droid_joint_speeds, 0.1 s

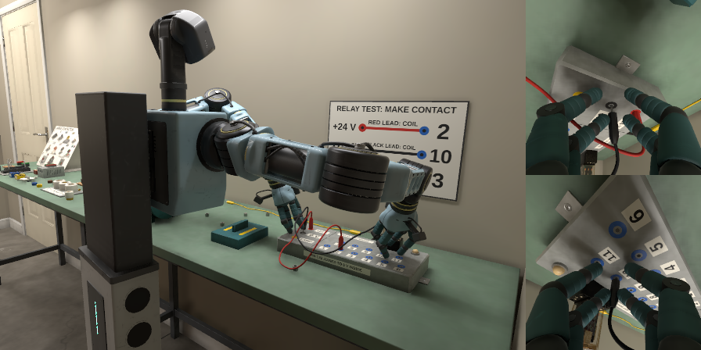R joints 112 99 -121 110 -82 63 38, 426 -411 70, 29 29 -91, -85 52 -10, 24, tips 19 -20 131, 19 20 131, -19 12 132, -19 -11 133. L joints 112 -4 -117 105 -98 49 151, 380 -130 66, 29 -25 -92, 78 62 7, 24, tips 19 20 131, 19 -20 131, -19 -12 131, -19 20 131. Torso joints 682. Base. Camera -397 -794 413, 68 71 -19, 72 -69 2

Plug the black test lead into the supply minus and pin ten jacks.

[0.00, 0.00, 0.00, 0.00, 0.00, 0.00, 0.00, 0.78, 0.000, 0.000, 0.000, 0.000, 0.000, 0.000, 0.000, 0.000, 0.000, 0.000, 0.000, 0.000, -0.02, -0.02, 0.00, -0.05, 0.02, 0.00, -0.03, 0.78, 0.000, 0.000, 0.000, 0.000, 0.000, 0.000, 0.000, 0.000, 0.000, 0.000, 0.000, 0.000, 0.000, 0.000, 0.000, 0.00]
